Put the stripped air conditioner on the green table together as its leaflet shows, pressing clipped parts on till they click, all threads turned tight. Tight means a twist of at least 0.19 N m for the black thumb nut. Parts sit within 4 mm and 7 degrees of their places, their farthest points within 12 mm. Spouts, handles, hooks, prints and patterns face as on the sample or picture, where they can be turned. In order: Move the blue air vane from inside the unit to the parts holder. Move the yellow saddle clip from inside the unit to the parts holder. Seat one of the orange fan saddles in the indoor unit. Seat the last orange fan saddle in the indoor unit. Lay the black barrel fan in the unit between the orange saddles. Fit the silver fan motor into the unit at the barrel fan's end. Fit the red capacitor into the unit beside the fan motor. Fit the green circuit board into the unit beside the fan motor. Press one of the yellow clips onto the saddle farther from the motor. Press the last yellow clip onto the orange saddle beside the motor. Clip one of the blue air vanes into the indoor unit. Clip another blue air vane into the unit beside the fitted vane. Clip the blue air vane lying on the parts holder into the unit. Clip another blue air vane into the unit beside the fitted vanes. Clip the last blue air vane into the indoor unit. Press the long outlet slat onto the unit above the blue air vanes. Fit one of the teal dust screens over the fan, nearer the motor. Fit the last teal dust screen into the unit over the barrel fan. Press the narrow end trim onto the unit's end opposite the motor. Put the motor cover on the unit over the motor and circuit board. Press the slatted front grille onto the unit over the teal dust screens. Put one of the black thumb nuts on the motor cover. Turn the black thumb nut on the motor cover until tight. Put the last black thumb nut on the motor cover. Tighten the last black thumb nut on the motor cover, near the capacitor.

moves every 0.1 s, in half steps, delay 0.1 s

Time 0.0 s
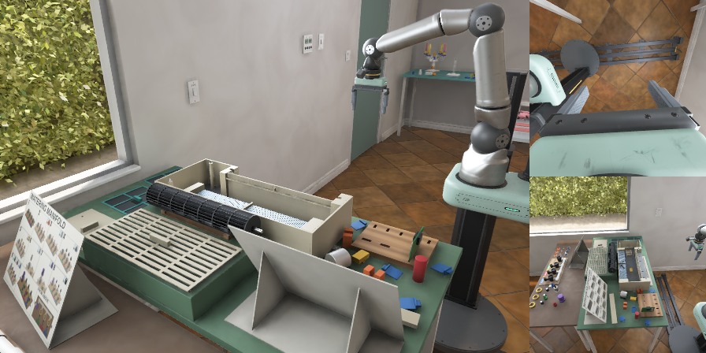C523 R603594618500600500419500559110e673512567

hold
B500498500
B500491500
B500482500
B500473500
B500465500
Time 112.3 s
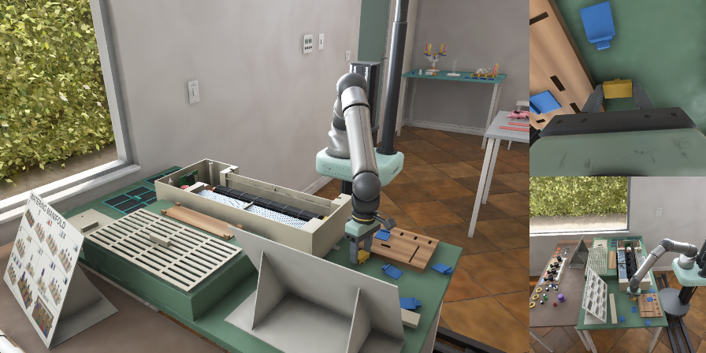C523 R569671486500600500425500434048e572560560

R500500500500500500460
R500500500500502500490
R500500500500502500490
R500500500500500500490
hold
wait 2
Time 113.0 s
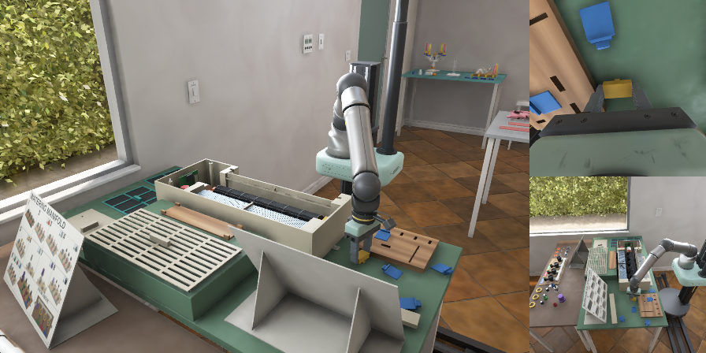C523 R569671486500600500424500435048e572560560

hold
R500488500
R500472500
R500448500
R500426500500498500500e509462522
R500408500
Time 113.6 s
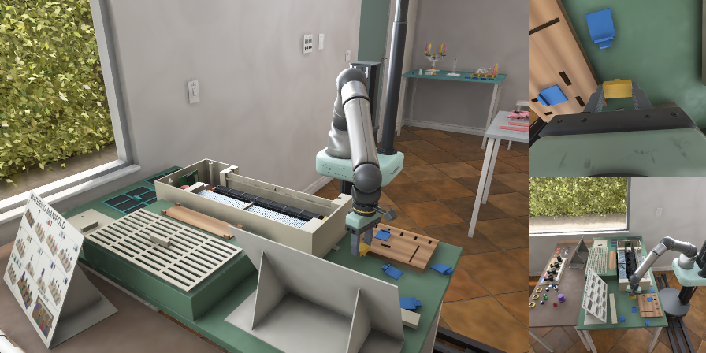C523 R569660486500600500425500434048e572554564

R498400502500496500500
R486402511500496500500
R471410523500496500500
R451432538502494500500
R432456552
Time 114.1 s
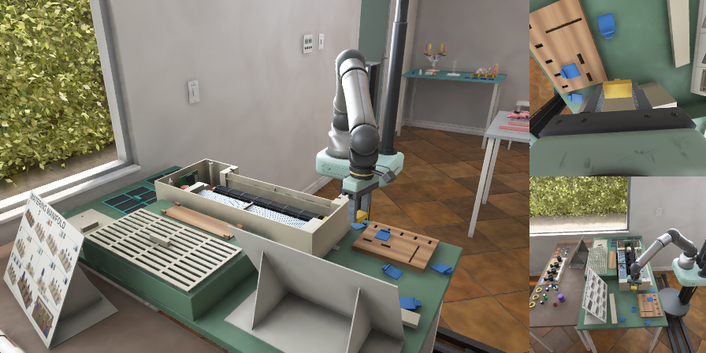C523 R563635492500600500427500431048e570541574

R422478561500496500500
R420492563
R418500563500496500500
R418500563
R418500565502498500500
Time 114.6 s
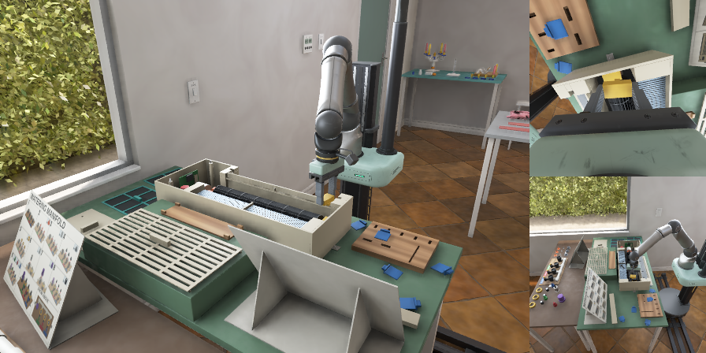C523 R540632509500600499430500429048e561532587

R418500563502496500500
R418500563500496500500
R418500565
R418500563500498500500
R420500563500496500500
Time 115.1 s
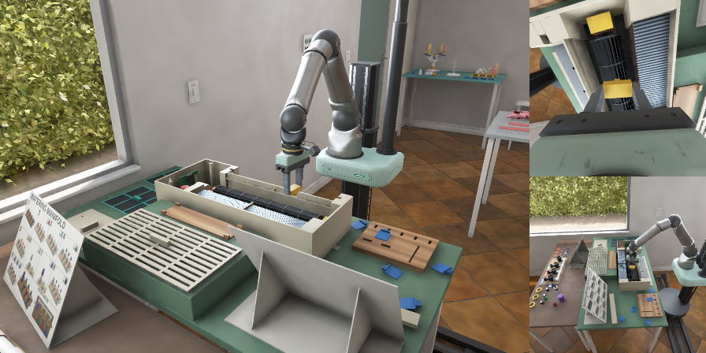C523 R517632527500600500432500427048e553528597

R420500563
R418500563500498500500
R418500563502496500500
R418500565502496502500
R418500563500496502500
